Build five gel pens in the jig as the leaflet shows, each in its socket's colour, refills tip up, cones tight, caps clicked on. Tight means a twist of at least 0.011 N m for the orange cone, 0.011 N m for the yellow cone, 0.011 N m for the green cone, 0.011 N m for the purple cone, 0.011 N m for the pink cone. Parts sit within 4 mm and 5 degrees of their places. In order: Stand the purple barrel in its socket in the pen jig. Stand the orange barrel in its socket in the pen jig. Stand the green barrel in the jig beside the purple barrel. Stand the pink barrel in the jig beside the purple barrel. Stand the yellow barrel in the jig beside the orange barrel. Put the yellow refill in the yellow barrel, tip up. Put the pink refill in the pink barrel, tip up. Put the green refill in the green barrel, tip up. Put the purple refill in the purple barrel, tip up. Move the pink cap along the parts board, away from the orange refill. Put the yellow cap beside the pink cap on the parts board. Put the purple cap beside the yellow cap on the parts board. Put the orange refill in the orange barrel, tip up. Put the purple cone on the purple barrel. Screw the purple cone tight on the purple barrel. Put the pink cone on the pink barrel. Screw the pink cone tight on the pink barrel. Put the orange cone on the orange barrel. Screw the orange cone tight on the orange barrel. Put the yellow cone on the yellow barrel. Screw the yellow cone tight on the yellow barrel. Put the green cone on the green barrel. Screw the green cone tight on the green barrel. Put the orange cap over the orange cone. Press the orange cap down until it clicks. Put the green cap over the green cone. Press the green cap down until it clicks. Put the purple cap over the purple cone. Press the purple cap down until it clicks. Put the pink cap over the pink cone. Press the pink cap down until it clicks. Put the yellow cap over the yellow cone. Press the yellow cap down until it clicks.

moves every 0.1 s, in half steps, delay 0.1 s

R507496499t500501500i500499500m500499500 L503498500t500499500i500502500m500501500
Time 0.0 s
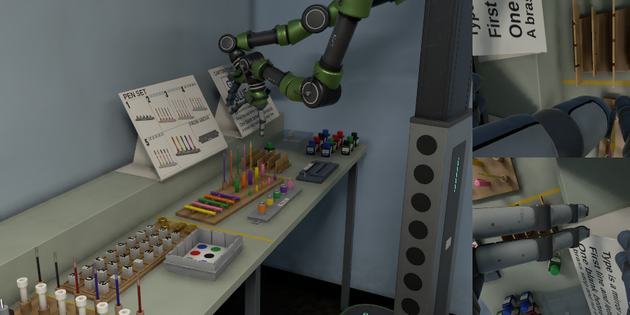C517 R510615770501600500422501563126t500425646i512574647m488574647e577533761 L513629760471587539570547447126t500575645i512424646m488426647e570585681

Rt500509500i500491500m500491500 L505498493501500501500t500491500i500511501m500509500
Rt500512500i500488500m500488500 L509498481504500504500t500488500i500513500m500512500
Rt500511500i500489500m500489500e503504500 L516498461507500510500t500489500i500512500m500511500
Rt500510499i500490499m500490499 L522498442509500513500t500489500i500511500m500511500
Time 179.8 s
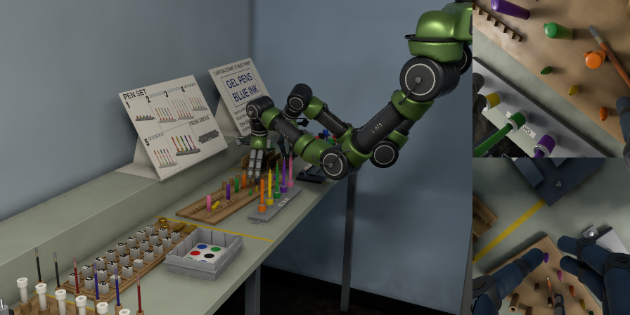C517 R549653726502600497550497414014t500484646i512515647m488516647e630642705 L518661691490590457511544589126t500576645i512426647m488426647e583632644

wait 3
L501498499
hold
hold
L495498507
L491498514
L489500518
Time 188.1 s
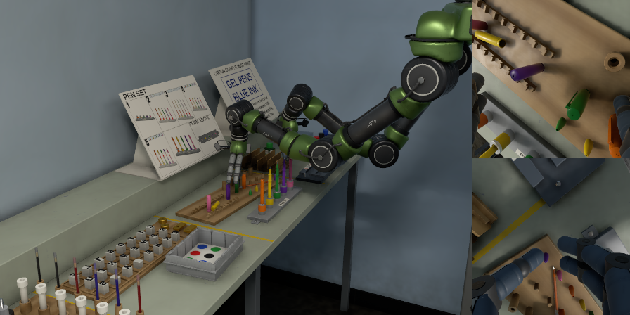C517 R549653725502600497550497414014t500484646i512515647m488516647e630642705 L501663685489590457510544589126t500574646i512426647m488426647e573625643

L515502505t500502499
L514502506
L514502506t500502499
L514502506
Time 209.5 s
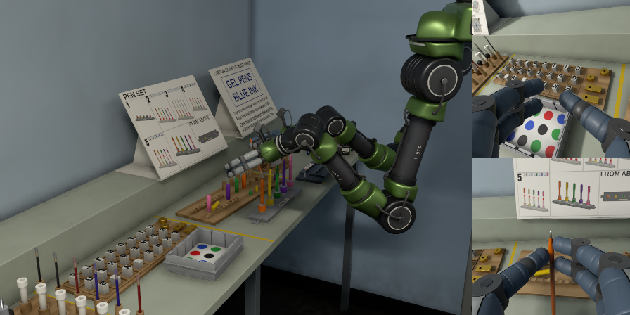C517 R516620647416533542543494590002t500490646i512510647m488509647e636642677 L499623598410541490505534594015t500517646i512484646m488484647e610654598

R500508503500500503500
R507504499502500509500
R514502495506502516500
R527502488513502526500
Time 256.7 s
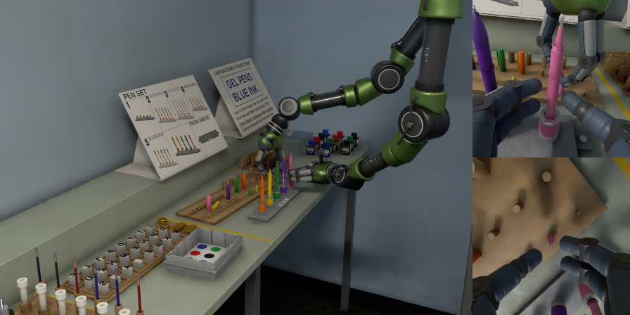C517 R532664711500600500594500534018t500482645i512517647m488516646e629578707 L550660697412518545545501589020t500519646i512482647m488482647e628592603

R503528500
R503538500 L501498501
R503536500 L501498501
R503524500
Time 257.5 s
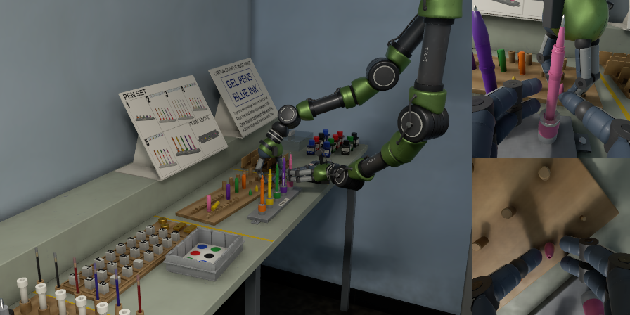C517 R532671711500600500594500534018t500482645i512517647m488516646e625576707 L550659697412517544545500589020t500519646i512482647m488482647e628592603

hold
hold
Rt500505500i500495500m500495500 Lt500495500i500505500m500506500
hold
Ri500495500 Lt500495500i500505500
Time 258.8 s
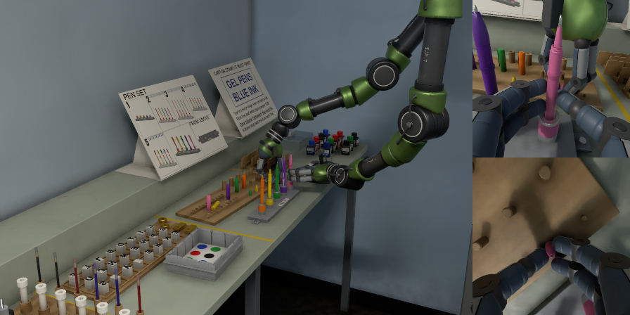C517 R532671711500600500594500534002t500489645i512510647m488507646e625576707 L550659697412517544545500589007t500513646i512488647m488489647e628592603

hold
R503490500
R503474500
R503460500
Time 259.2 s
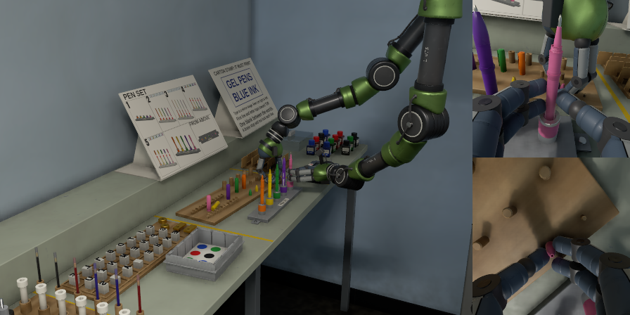C517 R532670711500600500594500534002t500490645i512510647m488507646e625576707 L550659697412517544545500589007t500513646i512488647m488489647e628592603

R503450500
R504444499510488507500
R504434496525468521500
R507428493547442530500
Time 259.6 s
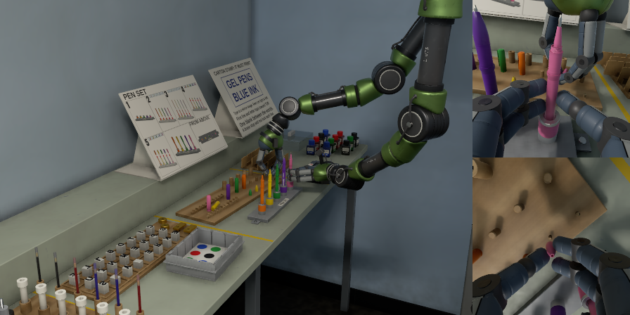C517 R532663711499600501594500535002t500490645i512510647m488507646e630579707 L550659697412517544545500589007t500513646i512488647m488489647e628592603

R510424493568420538500
R510424493583404540500
R510428493593396539500
R507430496600394535500
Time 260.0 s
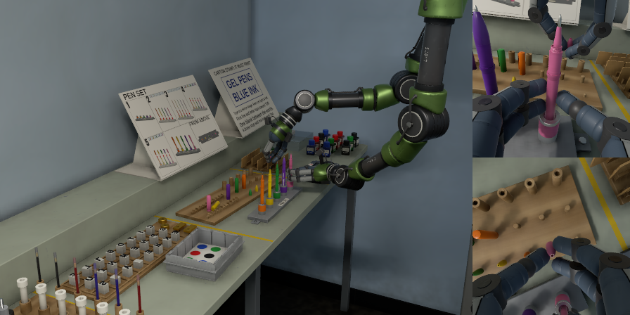C517 R533651711474592529572499569002t500490645i512510647m488507646e646586703 L550659697412517544545500589007t500513646i512488647m488489647e628592603

R507434499603394530500
R507436499606396527500
R507436499607396524500
R510436499609398522500
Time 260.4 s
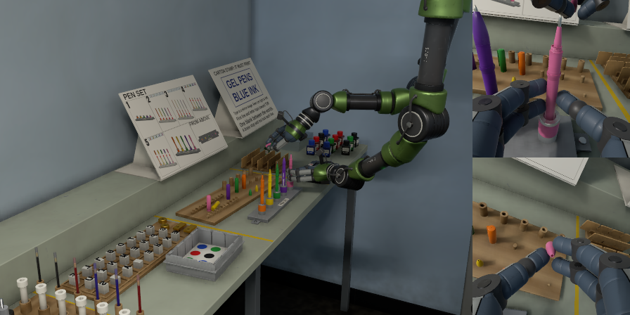C517 R533637711430555545518453586002t500490645i512510647m488507646e660590701 L550659697412517544545500589007t500513646i512488647m488489647e628592604

R511436498610400519500
R513438496611400518500
R514438495613402516500
R517440492614402515500
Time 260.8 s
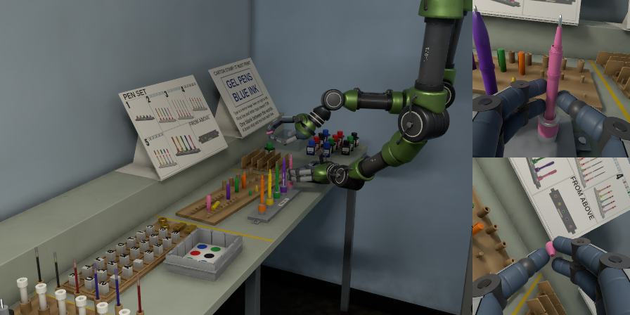C517 R534626711405523519486410541002t500490645i512510647m488507646e670591701 L550659697412517544545500589007t500513646i512488647m488489647e628592604

R522440488614404512500
R526444484616404511500
R529448479616404508500
R534456472616404505500
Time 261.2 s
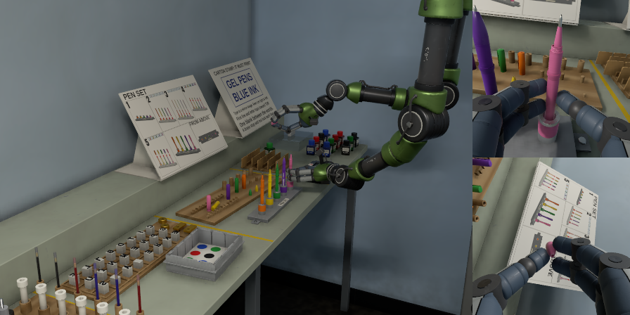C517 R537616708405518476491406468002t500490645i512510647m488507646e674592701 L550659697412517544545500589007t500513646i512488647m488489647e628592604

R538462468616404502500
R540478464615404501500
R540496464613402496500
R533518465611400491500
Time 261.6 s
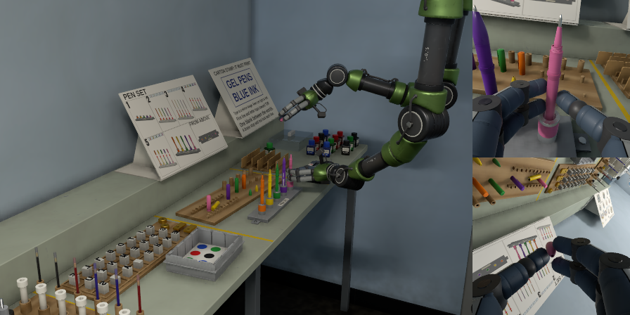C517 R543611702427544447525446420002t500490645i512510647m488507646e673592702 L550659697412517544545500589007t500513646i512488647m488489647e628592604

R524536473611400485500
R515552478608398479500
R508562485606396473500
R502566487599396472500
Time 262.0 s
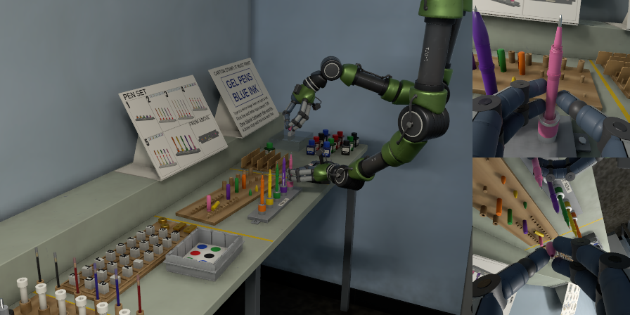C517 R548618697464582456570493429002t500490645i512510647m488507646e666591702 L550659697412517544545500589007t500513646i512488647m488489647e628592604

R500568489591400469500
R500566492572418472500
R500560494550444478500
R501544499526468487500
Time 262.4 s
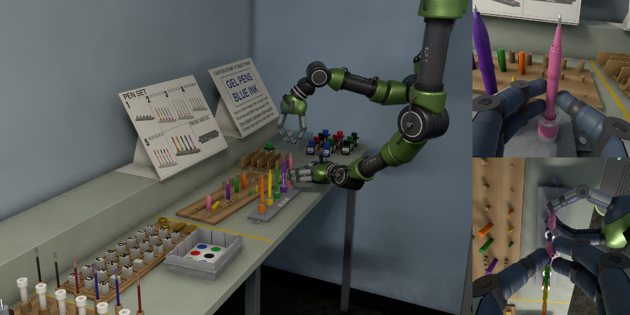C517 R548631696495600492597502476002t500490645i512510647m488507646e655589700 L550659697412517544545500590007t500513646i512488647m488489647e628592604

R503524500512486495500
hold
R503502500
hold
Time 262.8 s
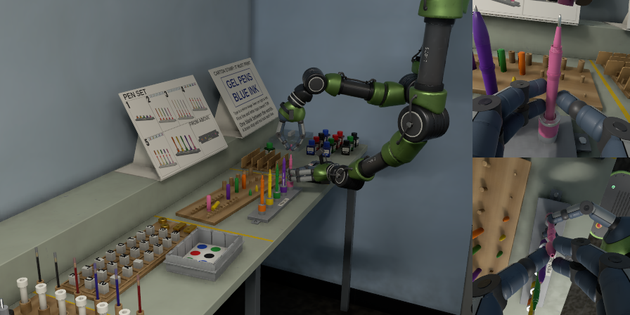C517 R549635697500600500599500485002t500490645i512510647m488507646e652588699 L550659697412517544545500589007t500513646i512488647m488489647e628592604

hold
R502508496i500495498m500499500 Lt500496498i500503498
R500520494t500504499i500494498m500498500 Lt500495498i500504498m500503499
R502530496
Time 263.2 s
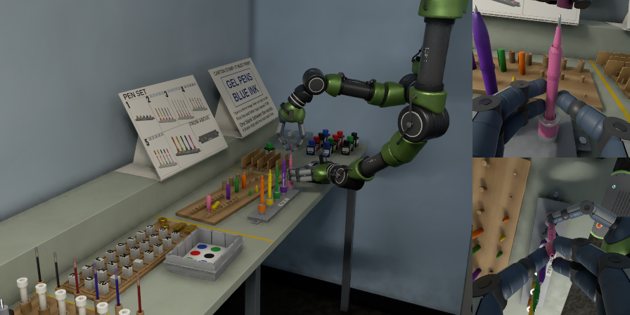C517 R549636696500600500599500485001t500490645i512510647m488507646e652588699 L550659697412517544545500589007t500512646i512488647m488489647e628592604

R503532497 Lm500504499
R503528497500500500500
R501522499
R501514499
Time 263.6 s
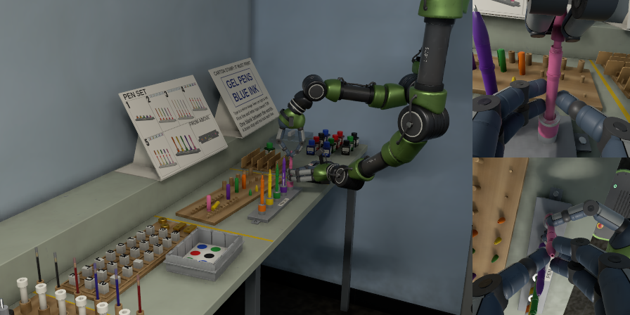C517 R549641696500600500599500485000t500491645i512510647m488505646e652588699 L550659697412517544545500589007t500512645i512488646m488489647e628592604

R500506500500504500500
R500500500500530500500
R499498501499562499500
R497498503499598496500t500502499i500495498m500501500
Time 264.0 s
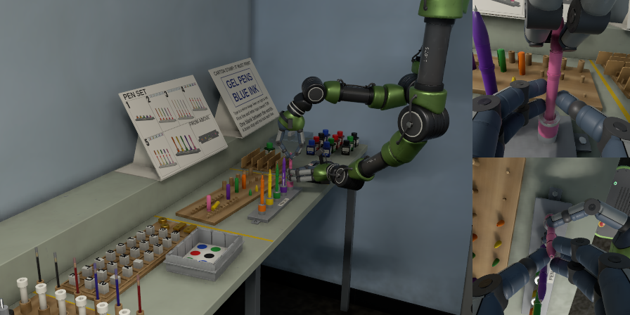C517 R548642696500600500597500477000t500491645i512510647m488505646e652588699 L550659697412517544545500589007t500512645i512488646m488489647e628592604

R494498505496622493500
R494500508491636490500
R495500510486642488500
R500500511479642489500
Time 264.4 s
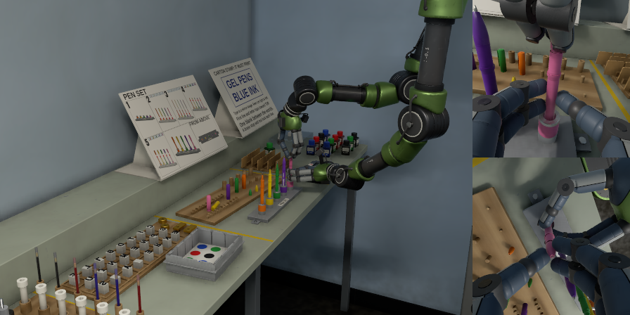C517 R548643697503600494560493420000t500490645i512510647m488506646e644585697 L550659697412517544545500589007t500512645i512488646m488489647e628592604

R504500513473642492500
R508500512470642497500m500499500
R511500512470640503500i500494498
R514500509471640510500
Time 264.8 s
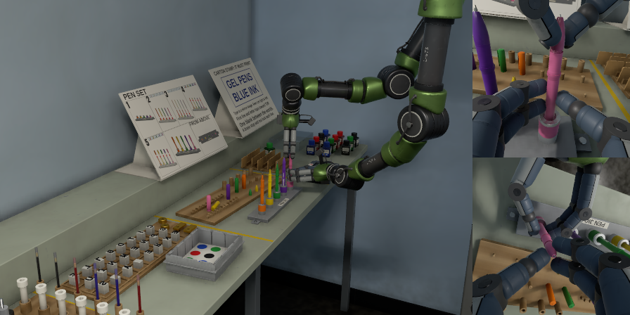C517 R548643698495597478482478404000t500491645i512510647m488506646e634581698 L550659697412517544545500589007t500512645i512488646m488489647e628592604

R514500506475640514500
R515500502482642516500t500503499
R514500498488642514500
R514500495494642508500
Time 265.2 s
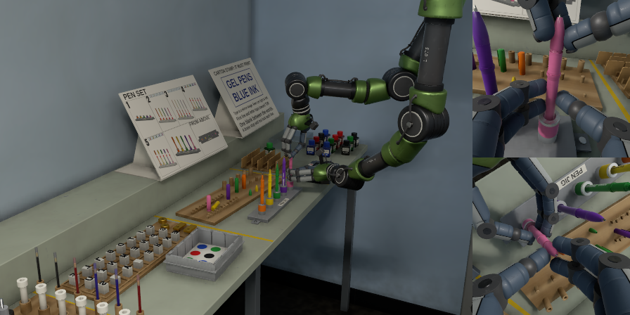C517 R549643699468593481421463451000t500491645i512510647m488505646e639583701 L550659697412517544545500589007t500512645i512488646m488489647e628592603

R512500492497644503500
R507500490499644496500
R505498490496644490500
R502498490491642484500
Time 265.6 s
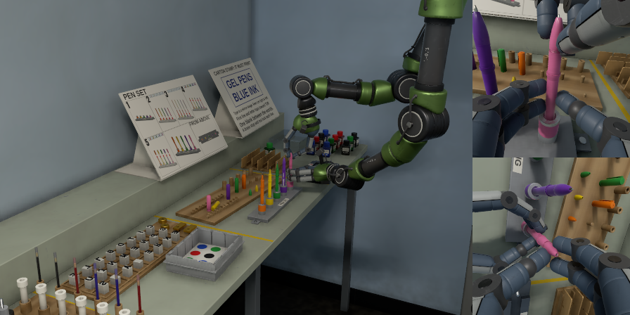C517 R550643698461592507410460516000t500491645i512510647m488505646e642585700 L550659697412517544545500589007t500512645i512488647m488489647e628592604

R500498492484642482500
R500498494478642482500
R499496496474640486500
R500496497468640492500
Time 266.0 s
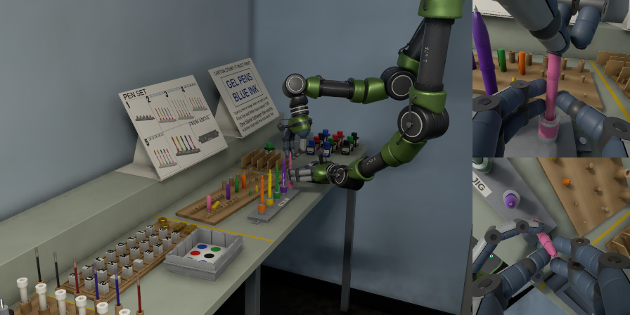C517 R550643697488596524457473586000t500491645i512510647m488505646e637582700 L550659697412517544545499589007t500512645i512488647m488489647e628592604

R500496497468640497500
R499498499469642504500
R500498497474642510500
R499498496481642512500
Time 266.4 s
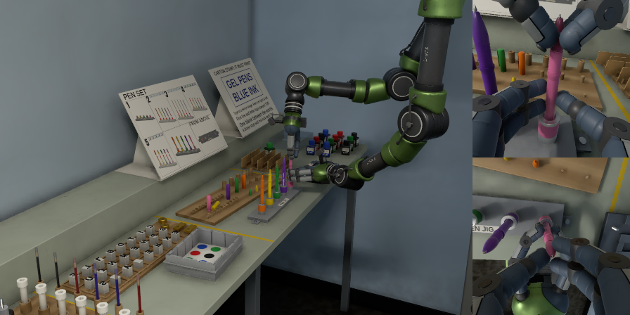C517 R550643696503599511525488596000t500490645i512509647m488505646e639584703 L550659697412517544545500589007t500512645i512488647m488489647e628592603

R499498496488638511500
R497498497494626508500
R497500497498606507500
R499500499500570506500
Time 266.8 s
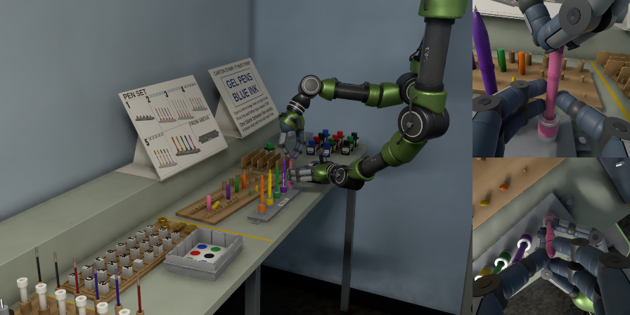C517 R549642696502600500591498541000t500490645i512509647m488505646e650588702 L550659697412517544545500589007t500512645i512488646m488489647e628592604

hold
R501498499
hold
hold
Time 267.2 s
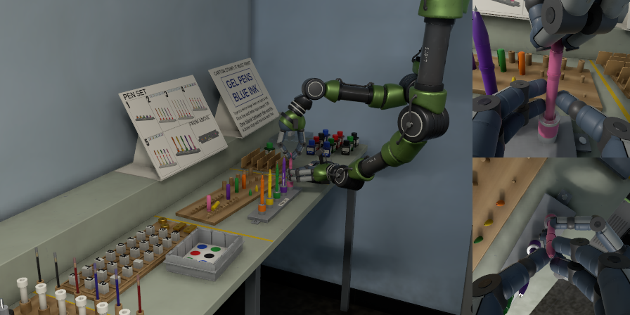C517 R549643696500600499598500519000t500490645i512509647m488505646e653588700 L550659697412517544545500589007t500512645i512488646m488489647e628592604

hold
Ri500495498
R503500500t500502499m500501500
hold
Ri500496498 Li500503499m500505498
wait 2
R503498500t500501500i500498499
Rt500499500i500500501
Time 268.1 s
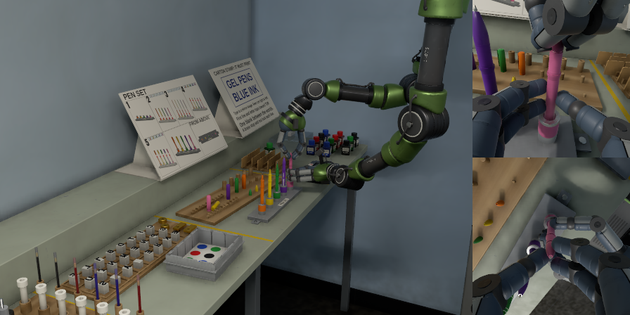C517 R549643696500600500598500520001t500490645i512509646m488506646e653588700 L550659697412517544545500589007t500512645i512488647m488489647e628592604

Rt500498500i500501500m500502500
Rt500497500i500503500m500503500
Rt500496500i500504500m500505500
Rt500494500i500506500m500508501
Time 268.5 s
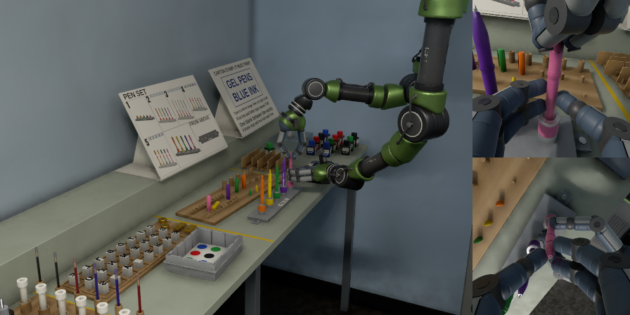C517 R549643696500600500598500520004t500488645i512510647m488507646e653588700 L550659697412517544545500589007t500512645i512488647m488489647e628592604

Rt500496500
Rm500506501
hold
hold
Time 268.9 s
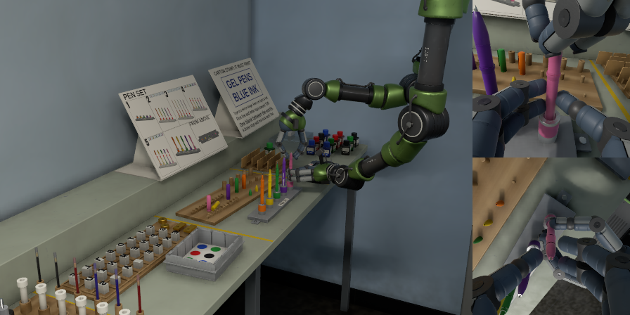C517 R549643696500600500598500520015t500483646i512516647m488515647e653588700 L550659697412517544545500589007t500512645i512488647m488489647e628592604

R503500500500496500500
R503502500501492499500
R503502500501474499500
R503500500501446499500
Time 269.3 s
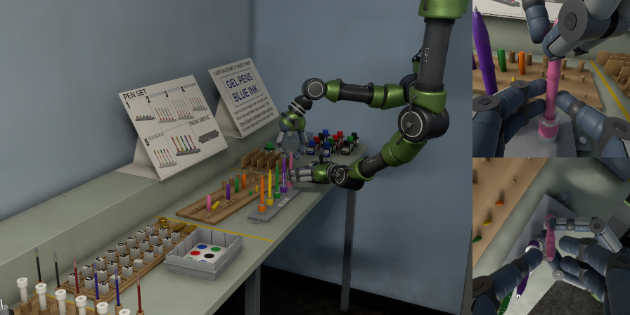C517 R549643696500600500597500523016t500483646i512516647m488516647e653588701 L550659697412517544545500589007t500512645i512488647m488489647e628592604

R504500502502416496500
R504498502503388494500
R506498500506370492500
R506498500512362489500
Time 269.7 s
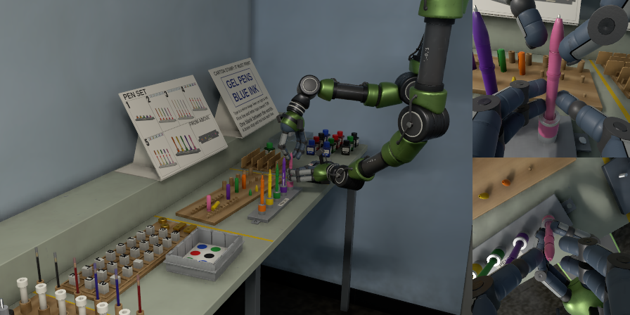C517 R550643696503600503575496566016t500483646i512516647m488516647e649587702 L550659697412517544545500589007t500512645i512488647m488489647e628592604

R506498500519360491500
R506498500526360493500
R506498500528360498500
R507498502530360503500
